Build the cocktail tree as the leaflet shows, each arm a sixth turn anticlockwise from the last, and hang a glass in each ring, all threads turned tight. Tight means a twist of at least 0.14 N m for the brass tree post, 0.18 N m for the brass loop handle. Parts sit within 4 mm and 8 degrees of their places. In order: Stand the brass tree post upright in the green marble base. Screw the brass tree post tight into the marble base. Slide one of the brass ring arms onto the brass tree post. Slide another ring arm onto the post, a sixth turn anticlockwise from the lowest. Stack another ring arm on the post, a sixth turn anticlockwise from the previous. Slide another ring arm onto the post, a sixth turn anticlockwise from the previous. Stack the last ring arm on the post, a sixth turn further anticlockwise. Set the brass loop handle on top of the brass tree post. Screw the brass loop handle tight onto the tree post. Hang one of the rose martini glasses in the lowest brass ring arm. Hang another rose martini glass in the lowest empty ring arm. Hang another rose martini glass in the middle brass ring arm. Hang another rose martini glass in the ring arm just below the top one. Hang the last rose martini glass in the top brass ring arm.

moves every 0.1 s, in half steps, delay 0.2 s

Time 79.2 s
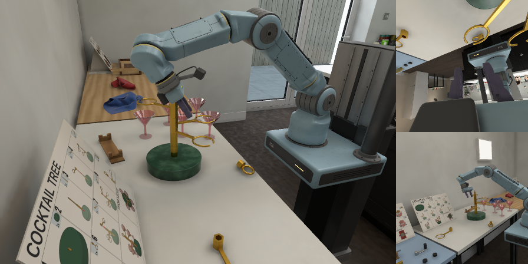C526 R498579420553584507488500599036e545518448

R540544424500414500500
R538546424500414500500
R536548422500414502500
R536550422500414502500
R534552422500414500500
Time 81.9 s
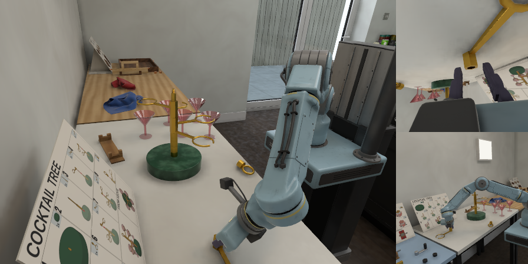C526 R520631363458584535436500423036e568539406

R494508500
hold
hold
R500500500
hold
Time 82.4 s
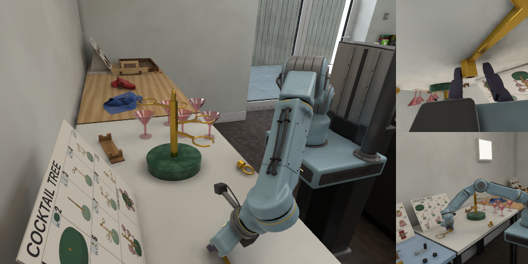C526 R517635364458584535436500423036e566542406

R500500500500500500464
hold
hold
hold
R500498500
R500492500
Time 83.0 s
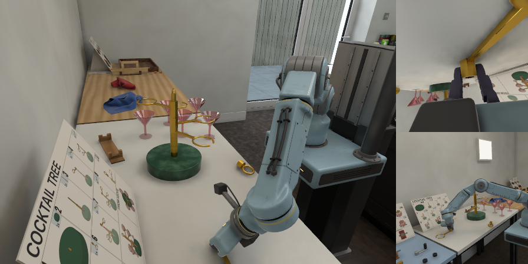C526 R517635364458584535436500423024e566542406

R500478500
R500452504500502500500
R495428514500506500500
R486414537500518500500
R479414561500532498500
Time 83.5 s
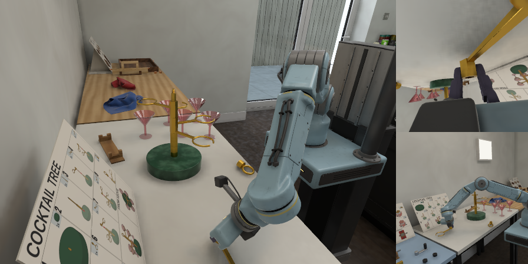C526 R517628365458584536435500424024e567539407

R471418581500542498500
R465420594500548500500
R464420600500552500500
R464420600500552500500
R464422598500552500500
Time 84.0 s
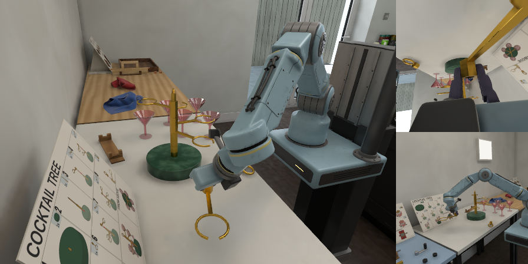C526 R510605384473584547413500450024e565524418

R464422598500552500500
R462422598500552500500
R462422598500552500500
R463422596500550500500
R465420596500550500500
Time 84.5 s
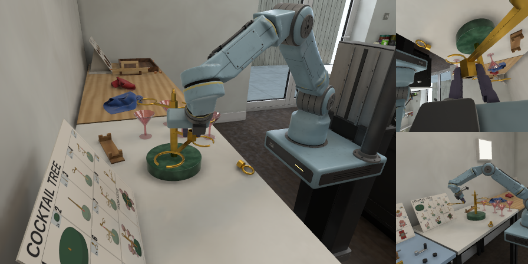C526 R500584411498584554400500497024e560514433

R465420594500552500500
R465424592500550500500
R467440582500544500500
R474458567500536498500
R484482541502524498500
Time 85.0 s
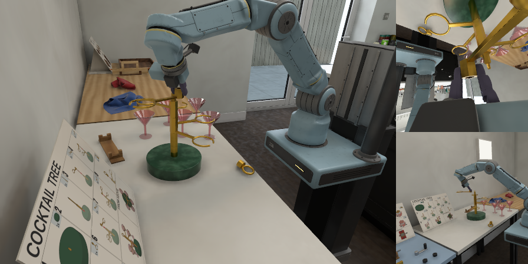C526 R490563437523584549410500543024e554511445

R491498520502512500500
R498502506
hold
hold
hold
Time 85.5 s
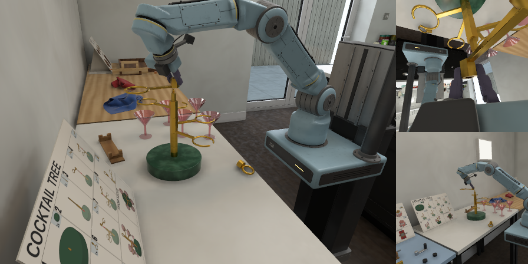C526 R487560444531584545417500556024e548513449

R498502508
R495504516
R493506522
R493506520
R493508516
R498510508
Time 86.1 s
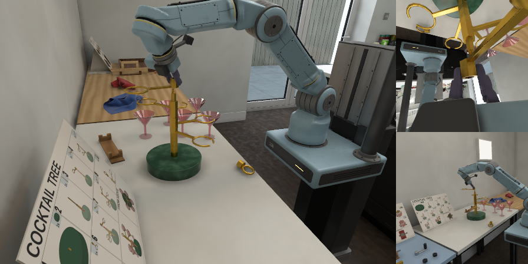C526 R486561448531584545417500556024e548513451

R500516504
R500520500
R498524500
R500526500
R500528500
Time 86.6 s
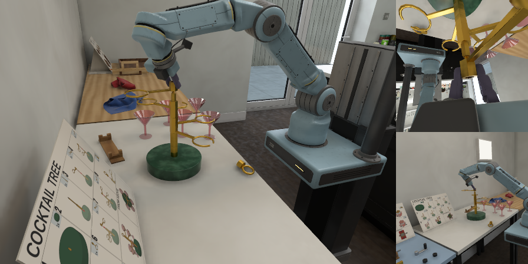C526 R485565450530584545417500556024e547513451

R500526500
R500522500
R500516500
R500510498
R498506500
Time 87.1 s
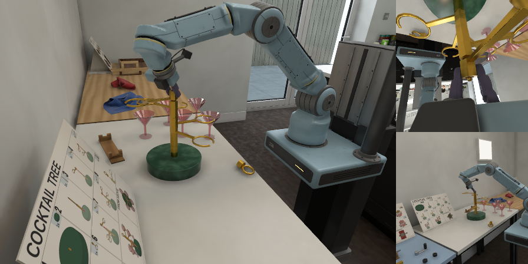C526 R485572450530584545417500556024e547514451

hold
R500504500
hold
hold
R500504500500498500517
R500502498
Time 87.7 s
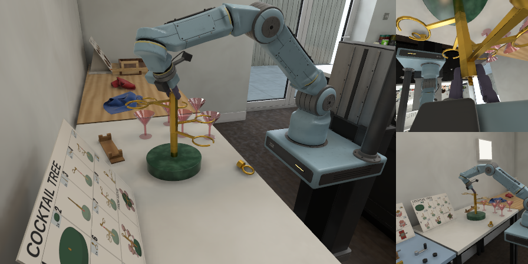C526 R485573450530584545417500556024e546514451

R499492490
R497476482
R500468472500494500500
R506472464502484498500
R528500462504466498500
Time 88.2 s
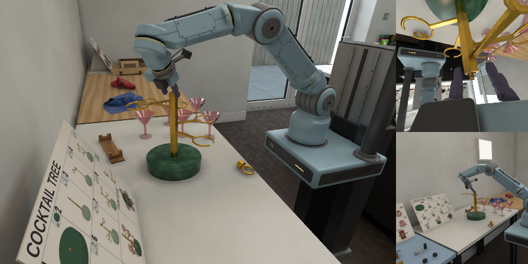C526 R485570447529584546416500555041e547515450

R552530463506450496500
R568550468508440498500
R570562470508438498500
R576568472508434500500
R579572476510432501500
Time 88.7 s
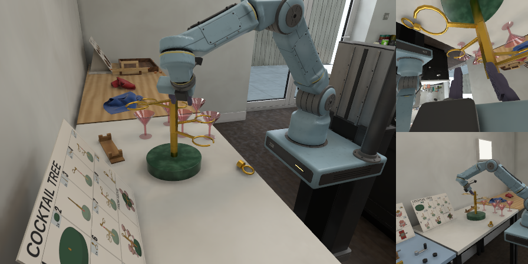C526 R496576438509581559401500517041e557507446

R581572483510432503500e552470499
R583574487508434502500
R585574493506444502500
R588574501504456502500
R588574511502472502500
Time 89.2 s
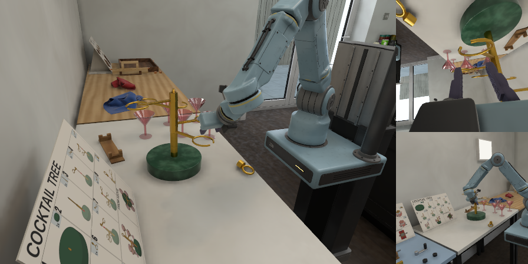C526 R518595433471575559410500456041e573498444

R589574519
R587572529500498500500
R582568539
R570564544
R548560543
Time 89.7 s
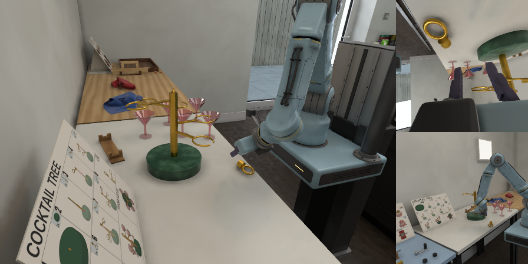C526 R542615438460574554419500441041e578500436

R524546535
R507528522
R499514510
R498506504
hold
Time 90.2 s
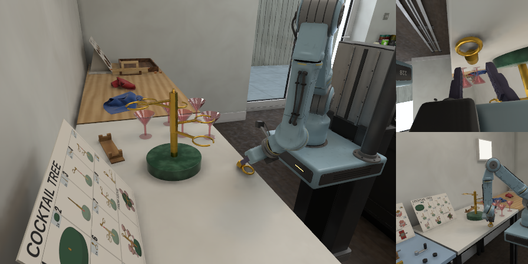C526 R551628447460574554419500441041e576508427

hold
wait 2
R494506504500488500500
R488516507500480500500
R485522513500486500500
R483524515
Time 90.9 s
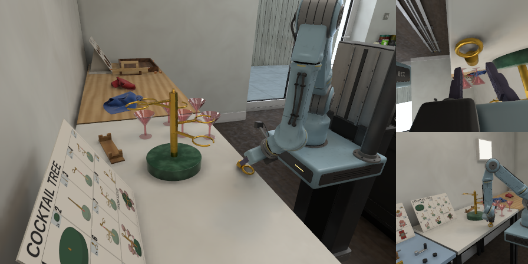C526 R550628447458574553421500438041e576509426

R481522515
R483522511
R490514505
R494506504
R496502502
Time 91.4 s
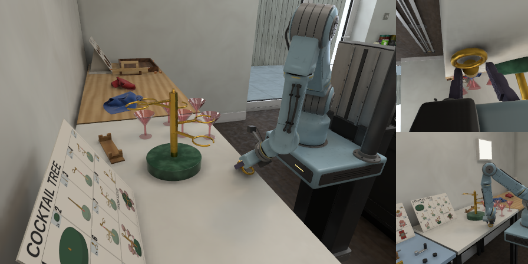C526 R546635451455574550425500434041e571514423

hold
hold
hold
hold
hold
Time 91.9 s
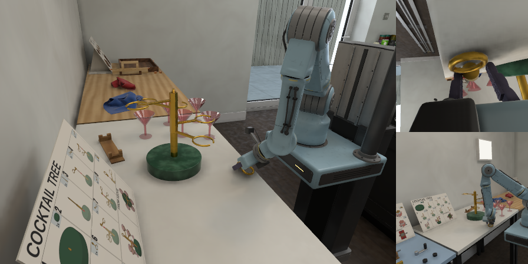C526 R545636451455574550425500434041e570515422

R500500500500500500460
hold
hold
hold
hold
hold
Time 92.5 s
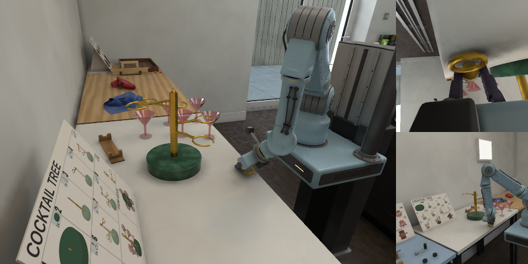C526 R545636451455574550425500434028e570515422

R502498500
R502492500
R500480500
R498456498
R494432496
R483412487
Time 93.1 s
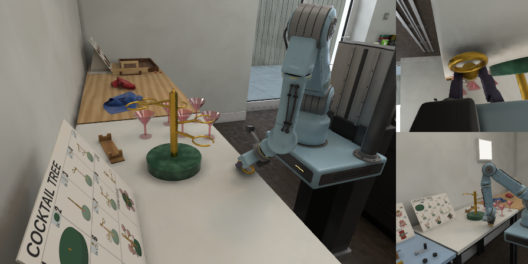C526 R545634451455574550425500434027e571513424

R469402476500500498500
R458400468496502494500
R450402463489504489500
R448408465475508479500
R452414469466510470500
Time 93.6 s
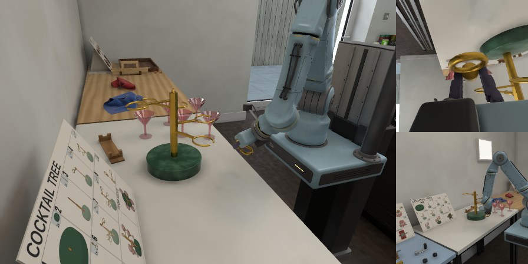C526 R539610446457575549425500434027e582495443

R453420477458512466500
R453426483454514465500
R453426489450516463500
R448428497446516463500
R444426505442516463500
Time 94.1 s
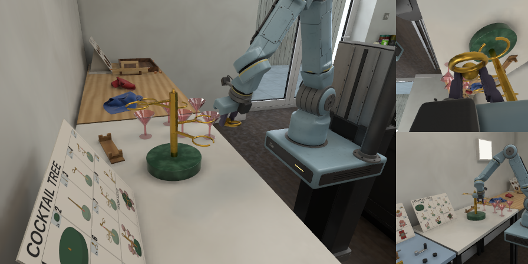C526 R525587439484596524418501442027e584486466

R437430518438518462500
R430436532434518462500
R422442542430518464500
R411450547426520464500
R410464541428520468500
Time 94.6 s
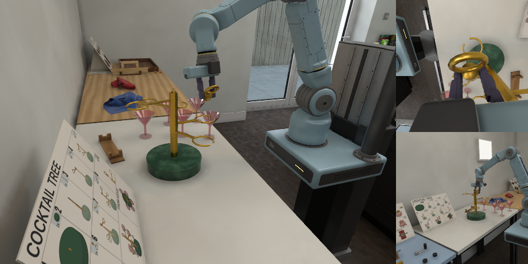C526 R510567441517594470411502455027e574488480

R414482527435518472500
R435496510451512479500
R462510502473506488500
R484512499488504495500
hold
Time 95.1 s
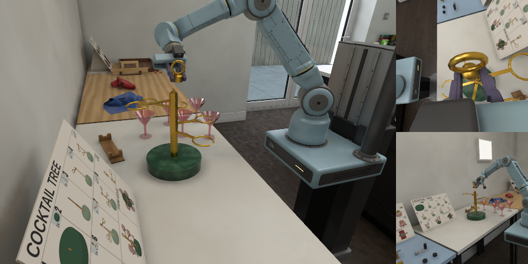C526 R488558450528554421405502468027e551502497

R500504500
hold
hold
hold
R500506502498500502500
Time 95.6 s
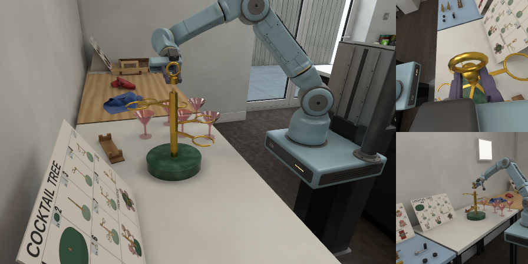C526 R486560450528549418405503469027e548505499

R500510504
R500514504496500502500
R500516502
R500518502
R500516500
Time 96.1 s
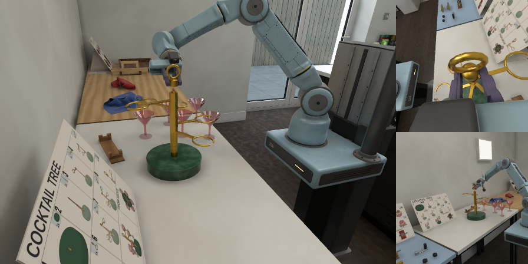C526 R486562450527548416405501469027e548505500

R500516500
R500516500
R500512500
R500508502
hold
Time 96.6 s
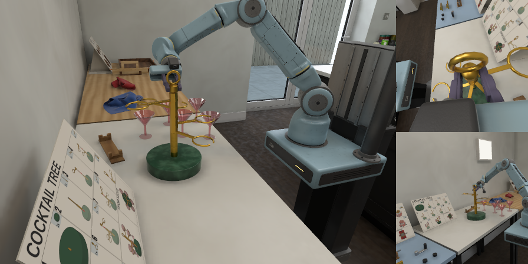C526 R485566450527548416405500469028e546507500

hold
R502506502502500500532
R504506502
R512500503506504502500
R520496503514510503500
R518490499536526506500
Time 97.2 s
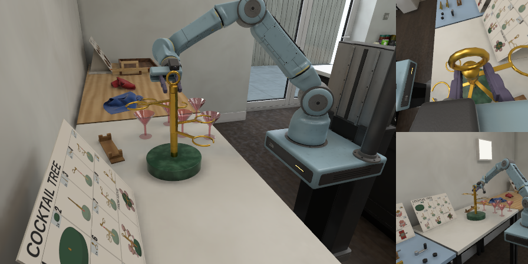C526 R486567451527548417405500469042e546507500

R510488495558540509500
R505482490564544508500
R498484492564544504500
R496486494562544498500
R498484494561542491500
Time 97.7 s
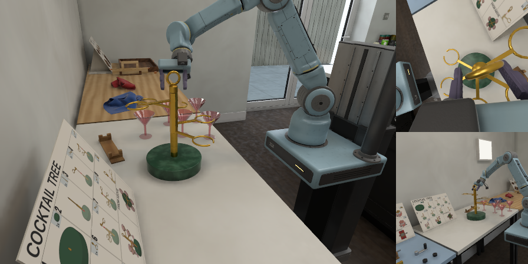C526 R489565450505577436400502495060e563493488

R496484494561542487500
R494488494555538487500
R496490496545530486500
R496492498531520490500
hold
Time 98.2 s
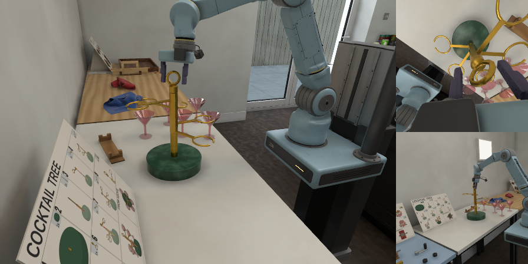C526 R489561448496599486406501535060e569491472

R500500500504502498500
hold
R500500498500500500490
R488500497
R470498494
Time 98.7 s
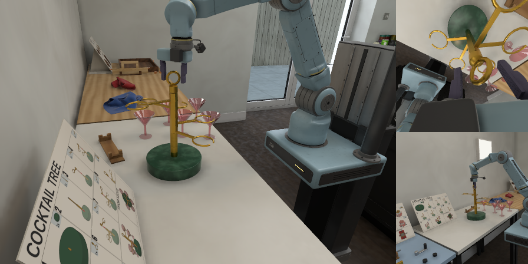C526 R488560448500600500410500544060e567493467

R460500492500496500500
R465500490500492500500
R468500496500490500500
R466500504500490500500
R469500518500490500500
